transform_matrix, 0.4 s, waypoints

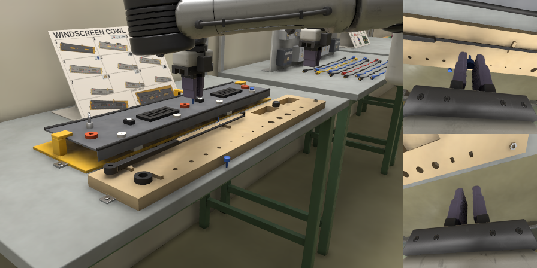R 430 -240 153, 0 1 -100, 0 -100 -1, 13. L 509 214 118, -1 0 -100, 4 -100 -1, 13. Base. Camera -137 873 344, 64 -69 -34, -73 -69 2
right matrix: 1.000 0.004 0.005 0.430 0.004 -1.000 0.005 -0.240 0.005 -0.005 -1.000 0.153; gripper: 0.013
left matrix: 0.999 0.038 -0.007 0.509 0.038 -0.999 0.005 0.214 -0.007 -0.005 -1.000 0.118; gripper: 0.013
base: 0.000 0.000 0.000

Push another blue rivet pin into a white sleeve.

right matrix: 1.000 0.003 0.000 0.430 0.003 -1.000 0.003 -0.240 0.000 -0.003 -1.000 0.153
left matrix: 0.996 0.086 0.004 0.588 0.086 -0.996 -0.001 0.188 0.004 0.001 -1.000 0.079; gripper: 0.000
